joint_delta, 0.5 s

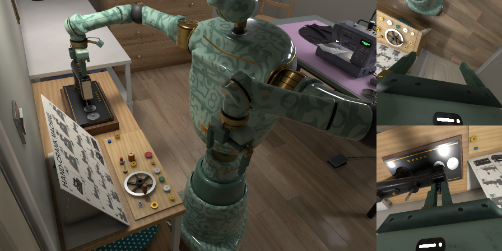R joints 97 88 -92 94 124 -106 52, 390 -553 269, 2 0 -100, 22 98 1, 12. L joints 138 63 -115 131 146 -107 98, 338 258 381, 0 0 -100, 0 100 0, 110. Torso joints 364. Base. Camera 802 599 940, -53 -57 -63, -77 64 7

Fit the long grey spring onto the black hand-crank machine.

R500499501498501498500515
